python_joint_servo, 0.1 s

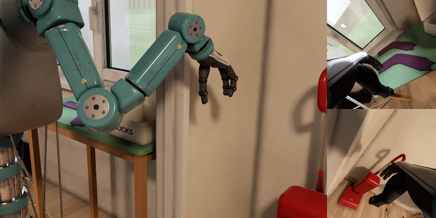R joints -9 33 59 121 48 -93 -8, 300 -569 259, 8 -5 -100, 95 -30 9, 70, tips 15 4 125, 21 89 125, 4 89 125. L joints 9 13 4 138 11 -105 9, 398 271 219, 1 0 -100, -100 -5 -1, 70, tips 15 -4 125, 21 -89 126, 4 -89 125. Torso joints 379. Base. Camera -618 -1022 522, 79 54 -29, 56 -83 0
right.servo_j([-0.165, 0.578, 1.034, 2.118, 0.841, -1.631, -0.142])
right.gripper.move(0.070)
right.move_thumb(0.015, 0.004, 0.125)
right.move_index(0.021, 0.089, 0.125)
right.move_middle(0.004, 0.089, 0.125)
left.servo_j([0.163, 0.225, 0.065, 2.413, 0.200, -1.839, 0.161])
left.gripper.move(0.070)
left.move_thumb(0.015, -0.004, 0.125)
left.move_index(0.021, -0.089, 0.126)
left.move_middle(0.004, -0.089, 0.125)
torso.move(0.379)
base.move(0.000, 0.000, 0.000)

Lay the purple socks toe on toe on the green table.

right.servo_j([-0.165, 0.579, 1.033, 2.118, 0.840, -1.631, -0.142])
right.gripper.move(0.069)
right.move_thumb(0.015, 0.005, 0.125)
right.move_index(0.021, 0.090, 0.125)
left.move_middle(0.004, -0.090, 0.125)
base.move(0.008, 0.059, -0.083)
